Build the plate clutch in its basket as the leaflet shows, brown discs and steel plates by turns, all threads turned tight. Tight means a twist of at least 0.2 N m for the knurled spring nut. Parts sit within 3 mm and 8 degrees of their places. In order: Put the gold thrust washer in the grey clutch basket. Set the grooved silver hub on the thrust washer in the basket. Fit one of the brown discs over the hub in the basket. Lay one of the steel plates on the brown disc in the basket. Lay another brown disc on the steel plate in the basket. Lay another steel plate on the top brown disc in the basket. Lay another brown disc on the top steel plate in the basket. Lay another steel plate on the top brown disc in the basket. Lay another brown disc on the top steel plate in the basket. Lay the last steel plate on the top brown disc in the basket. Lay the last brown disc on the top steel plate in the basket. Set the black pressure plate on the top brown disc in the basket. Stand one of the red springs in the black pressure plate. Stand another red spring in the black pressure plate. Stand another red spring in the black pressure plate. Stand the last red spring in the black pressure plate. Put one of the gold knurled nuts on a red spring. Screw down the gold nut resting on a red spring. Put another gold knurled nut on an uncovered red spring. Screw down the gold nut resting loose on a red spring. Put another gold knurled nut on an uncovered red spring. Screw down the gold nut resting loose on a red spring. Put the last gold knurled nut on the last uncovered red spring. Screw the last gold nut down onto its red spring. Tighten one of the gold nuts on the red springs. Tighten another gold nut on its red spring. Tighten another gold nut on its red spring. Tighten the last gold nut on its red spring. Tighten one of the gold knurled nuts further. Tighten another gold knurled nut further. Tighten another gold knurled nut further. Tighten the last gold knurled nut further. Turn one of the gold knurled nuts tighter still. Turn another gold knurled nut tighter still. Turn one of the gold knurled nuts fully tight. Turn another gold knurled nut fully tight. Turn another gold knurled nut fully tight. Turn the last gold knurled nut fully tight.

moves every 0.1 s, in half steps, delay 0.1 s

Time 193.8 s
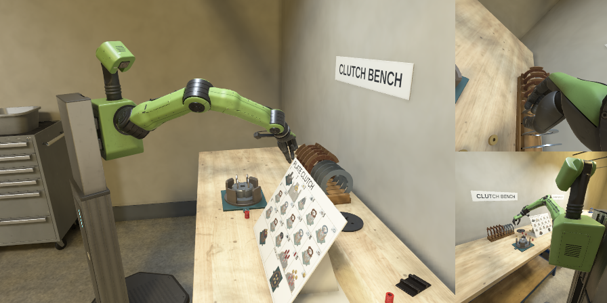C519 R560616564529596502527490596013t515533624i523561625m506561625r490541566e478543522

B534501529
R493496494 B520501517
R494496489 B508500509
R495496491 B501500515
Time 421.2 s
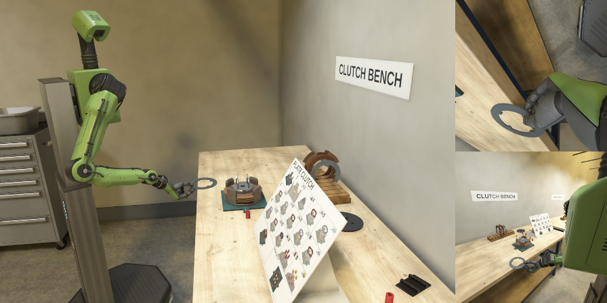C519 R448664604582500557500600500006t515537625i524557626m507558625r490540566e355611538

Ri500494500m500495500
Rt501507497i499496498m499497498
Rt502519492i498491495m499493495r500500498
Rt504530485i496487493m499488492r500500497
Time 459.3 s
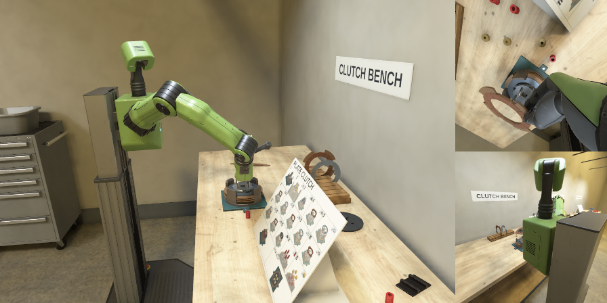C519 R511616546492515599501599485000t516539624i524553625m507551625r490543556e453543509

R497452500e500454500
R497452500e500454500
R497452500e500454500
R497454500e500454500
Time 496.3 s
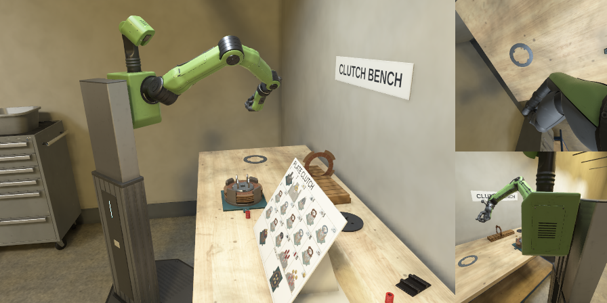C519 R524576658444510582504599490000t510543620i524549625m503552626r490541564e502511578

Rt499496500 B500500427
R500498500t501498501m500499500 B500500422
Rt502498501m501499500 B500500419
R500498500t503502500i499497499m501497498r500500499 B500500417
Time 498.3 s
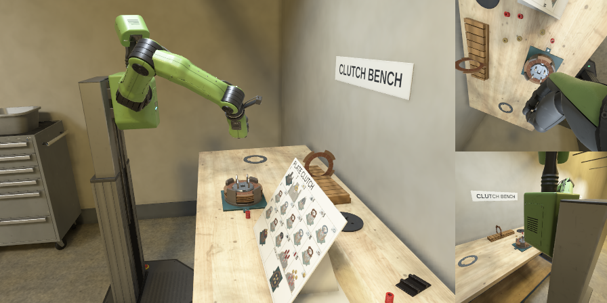C519 R511577549518510598495599490000t515543620i523548625m504547624r490543556e438510505

Rr500500501 B444500500
Rr500499503 B439500500
Rt502509497i498495498m500495497r500498504 B438500499
Rt503521492i497490495m500490494r500499502 B441500499
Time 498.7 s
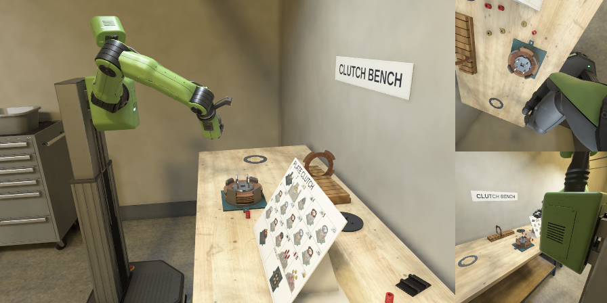C519 R486576548518510598496599490000t514537622i524548625m505550625r490543558e416510504

Rt504524489i496489494m499488492r500500499 B448500499
Rt503515494i498494497m500494496r500501497 B458500500
Rt502506497i501499499m499498499 B471500500
Rt501497500i504502500m499503501r500501498 B486500500
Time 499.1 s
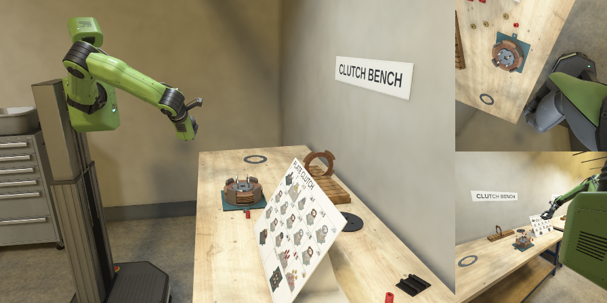C519 R465575546518510598496599490000t515541621i522548625m506547623r490542557e393510503

R509504501t500494501i502503501m500503502 B497500504
Rr500500501 B501500513
Rt500499501i499499500m500499500r500499503 B501500526
Rt501513496i497492497m499494496 B500500538
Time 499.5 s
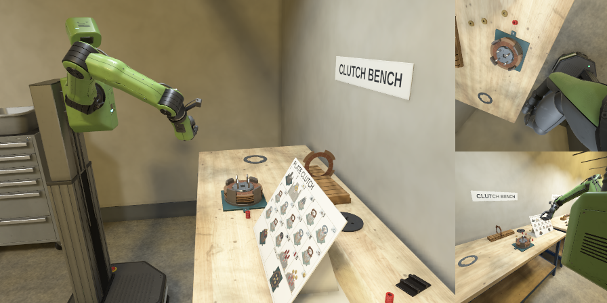C519 R466576549516510598496599490000t515537622i525551626m505550625r490543557e391511503

R497498505t503524490i496487494m499489493 B500500548
Rr500500498 B500500557
Rt502511496i497495497m499495497 B500500565
Rt500501500i497500500m498499500r500501498 B500500572
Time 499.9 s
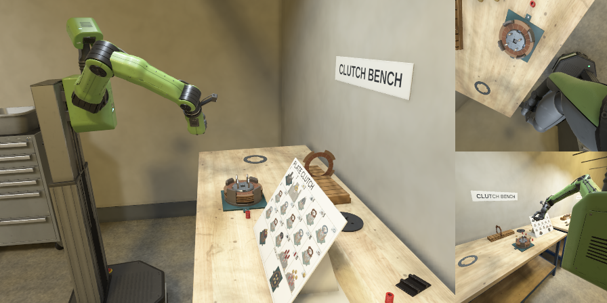C519 R473576569501510599498599490000t516543620i526546624m507547623r490542557e405510512

Rt499493502i499503501m498503502r500501498 B500500577
Rr500501499 B500500580
Rr500499502 B500500581
R500500503t500501500i499499500m500500499r500499504 B500500581
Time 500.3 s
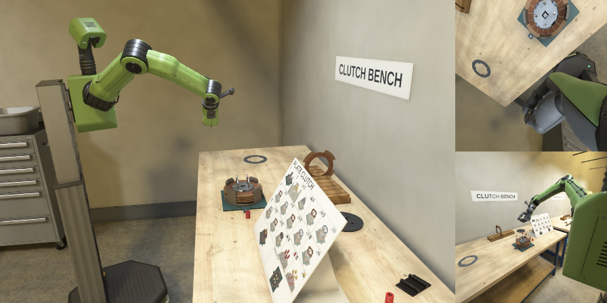C519 R479576601479510597500599490000t515537622i524550625m505549625r490543556e425510529

Rt502513495i498493497m500494496r500499503 B500500580
Rt503524490i496488494m499489493r500500501 B500500576
Rm499490494r500501498 B500500570
Rt501511495i498494497m498495497 B500500563
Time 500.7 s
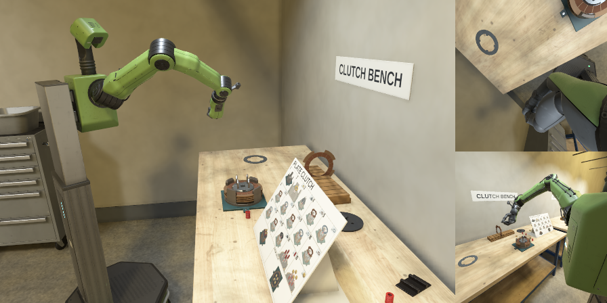C519 R477576634457510590502599490000t516542621i524548624m507547623r490542559e442510552

Rt500502499i499497499m498500500r500501498 B500500555
Rt499493502i500501501m498503502r500501498 B500500545
R501500498m500503502r500500499 B500500535
Rt500495501r500499501 B500500523
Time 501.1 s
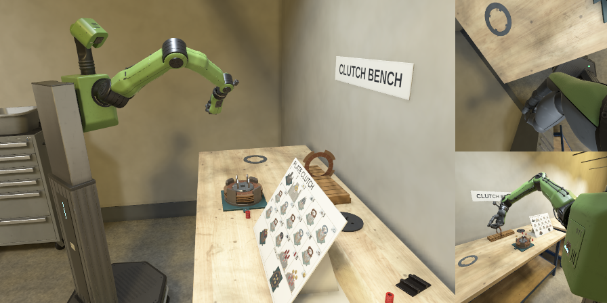C519 R472576655444510582504599490000t516540622i524550626m505548624r490544556e450510571

Rt501506498i499496498m500497499r500498503 B500500512
Rt502519493i497490496m499491495
Rt503525489i496488494m499488493r500500501
Rt502517492i497491495m501493495r500501498
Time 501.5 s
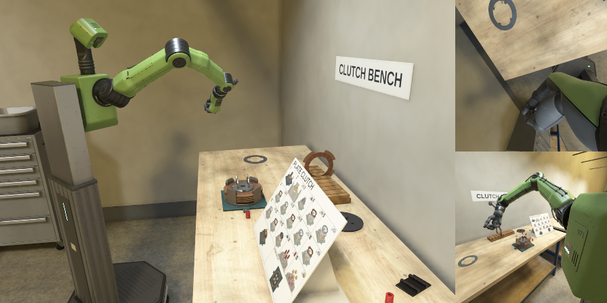C519 R471576659442510581504599490000t516543621i524548625m504545623r490542558e452510576

Rt501506497i498495497m501499499
Rt499497501i498500500m499503502r500501498
Rt498492502i499502501m499505503r500501498
Rr500500501
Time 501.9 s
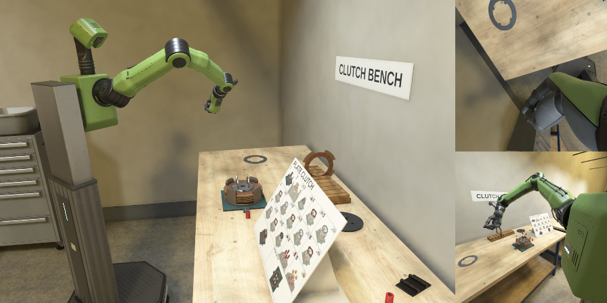C519 R471576659442510581504599490000t517543621i525550625m505546623r490543556e452511576

Rr500499502
Rt499499500i499498499m500501500r500498504
Rt501512496i498493497m499494497
Rt502515495i498493497m499492496
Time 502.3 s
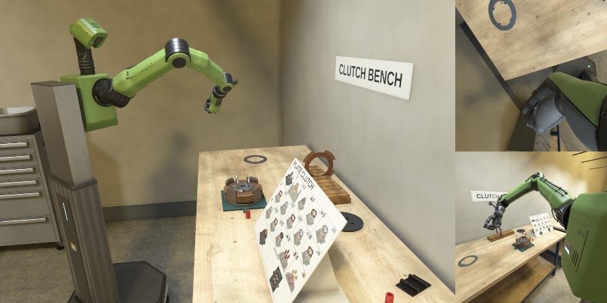C519 R471576659442510581504599490000t515538622i524549625m505549625r490542559e452511576

Rt501504500i501505502m500493493
Rt500485504i501526505m500489481r500500501
Rt498459505i497543503m501493463r500499504
Rt497452501i491548496m501500463r500499505
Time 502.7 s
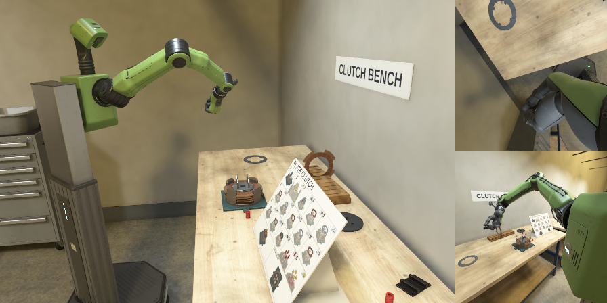C519 R471576659442510581504599490003t516534624i526565629m505538609r490541560e452511576

Rt500465498i491527496m501506477r500499505
Rt501483497i495516496
Rt501492498i498506498m500502497
Rm500502497
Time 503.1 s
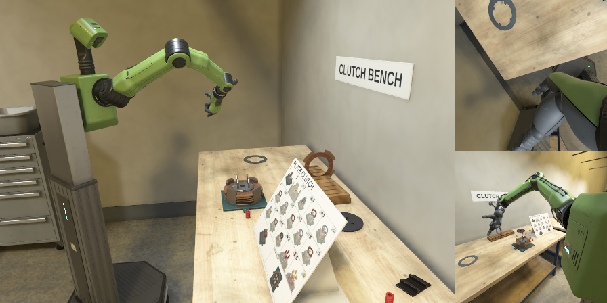C519 R471576659442510581504599490068t515490624i517604624m506541578r490540566e452511576

Ri499501499m500502497
hold
R502502500500504502500t499511501i499495501
R507510495504516509500t500516501i500489501
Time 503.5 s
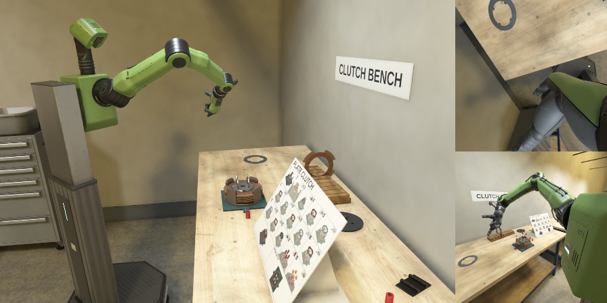C519 R471576659442510581504599490070t515488623i515601625m506544575r490540566e452511576

R512520490508528519500t500515498i500490500
R517532483512540530500t500512491i500493498
R521538482513548538500t501513483i500492489
R519540484514550542500i501489482
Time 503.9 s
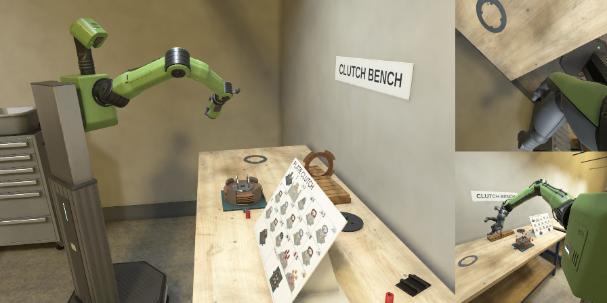C519 R475581657461497592486599498042t515509618i515589625m506544575r490540566e453519567

R517540491514550544500t501511491i501490485
R515540493515548546500t501509497i501491492
R513540495517546546500t500505499
R512538498517544548500t500502500i501495500
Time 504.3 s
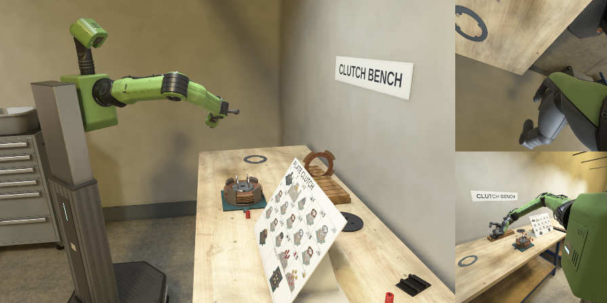C519 R480588655500480598458589518022t517522606i517574608m506544575r490540566e451539553

R512536500519544549500i500497500
R513536504519542549500
R511534506519542549500t500501500
R512534508522540551500t500501499i501497499m501500499
